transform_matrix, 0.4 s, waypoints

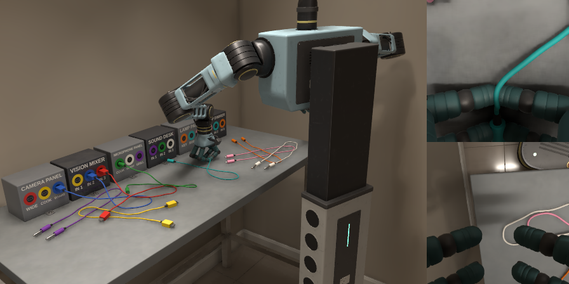R 333 -313 140, 0 0 -100, -26 97 0, 24, tips 19 -20 109, 19 20 109, -19 20 109, -19 -20 109. L 457 149 -9, 1 0 -100, -17 99 0, 0, tips 19 3 107, 19 -6 108, -19 -11 106, -19 11 107. Base. Camera -919 946 641, 81 -49 -33, -53 -85 -4
right matrix: -0.966 -0.257 -0.001 0.333 -0.257 0.966 0.002 -0.313 0.001 0.002 -1.000 0.140; gripper: 0.024; thumb: 0.019 -0.020 0.109; index: 0.019 0.020 0.109; middle: -0.019 0.020 0.109; ring: -0.019 -0.020 0.109
left matrix: -0.985 -0.170 0.005 0.457 -0.170 0.985 -0.001 0.149 -0.005 -0.002 -1.000 -0.009; gripper: 0.000; thumb: 0.019 0.003 0.107; index: 0.019 -0.006 0.108; middle: -0.019 -0.011 0.106; ring: -0.019 0.011 0.107
base: 0.000 0.000 0.000

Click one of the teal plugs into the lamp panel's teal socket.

right matrix: -0.966 -0.257 -0.001 0.333 -0.257 0.966 0.001 -0.313 0.001 0.001 -1.000 0.140
left matrix: -0.978 -0.207 0.005 0.465 -0.207 0.978 -0.002 0.136 -0.005 -0.003 -1.000 0.062; thumb: 0.019 -0.012 0.093; index: 0.019 0.015 0.084; middle: -0.019 0.010 0.087; ring: -0.019 -0.009 0.086
